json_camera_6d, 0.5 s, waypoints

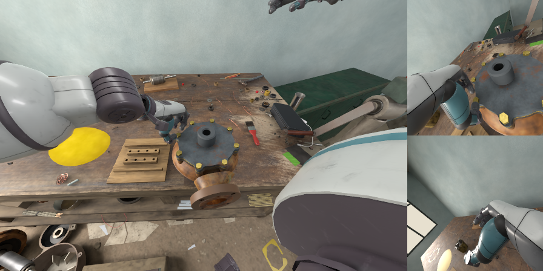R 281 -459 477, -88 48 8, -31 -69 65, 84, tips 21 6 153, 30 110 155, 6 110 155. L -95 -7 498, 2 64 77, -45 69 -56, 14, tips 24 -35 133, 26 -83 135, 8 -54 93. Base. Head -38 48. Camera 554, 0 -67 -74
{"right": {"position": [0.281, -0.459, 0.477], "rotation": [-0.367, -0.542, -0.756, -0.315, -0.692, 0.649], "gripper": 0.084, "thumb": [0.021, 0.006, 0.153], "index": [0.030, 0.110, 0.155], "middle": [0.006, 0.110, 0.155]}, "left": {"position": [-0.095, -0.007, 0.498], "rotation": [0.891, 0.342, -0.300, -0.455, 0.692, -0.561], "gripper": 0.014, "thumb": [0.024, -0.035, 0.133], "index": [0.026, -0.083, 0.135], "middle": [0.008, -0.054, 0.093]}, "base": [0.000, 0.000, 0.000], "head": [-0.670, 0.837]}

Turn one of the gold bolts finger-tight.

{"right": {"position": [0.281, -0.460, 0.477], "rotation": [-0.367, -0.542, -0.756, -0.315, -0.692, 0.649], "gripper": 0.084, "thumb": [0.021, 0.006, 0.153], "index": [0.030, 0.110, 0.155], "middle": [0.005, 0.111, 0.155]}, "left": {"position": [-0.095, -0.002, 0.504], "rotation": [0.897, 0.331, -0.292, -0.441, 0.697, -0.566], "gripper": 0.013, "thumb": [0.024, -0.036, 0.133], "index": [0.026, -0.081, 0.135], "middle": [0.008, -0.054, 0.093]}, "base": [0.000, 0.000, 0.000], "head": [-0.670, 0.837]}
